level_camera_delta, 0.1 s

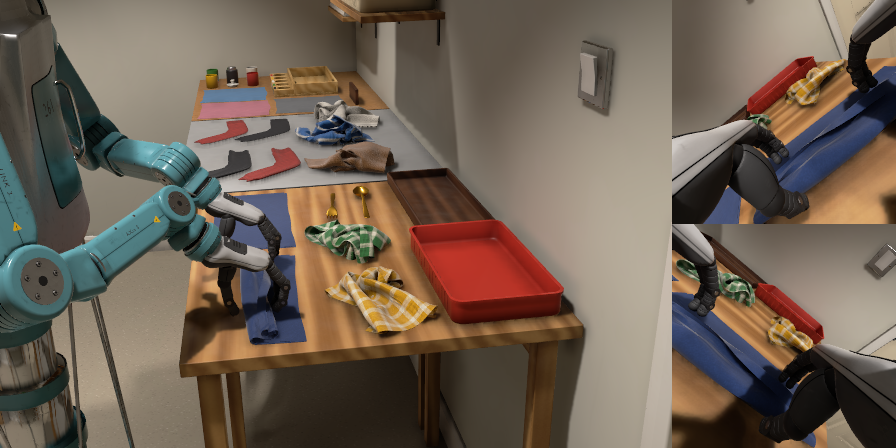R -154 574 1108, 8 99 9, 99 -9 12, 53, tips 15 12 125, 21 81 125, 4 81 125. L -179 573 1286, 10 99 -7, -99 8 -14, 55, tips 15 -12 125, 21 -82 125, 4 -82 125. Base. Camera 603, -1 37 93, 100 3 0

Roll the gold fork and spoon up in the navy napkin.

R500505500500500500501t500500500i500500500m500500500 L500506500500500500501t500500500i500500500m500500500
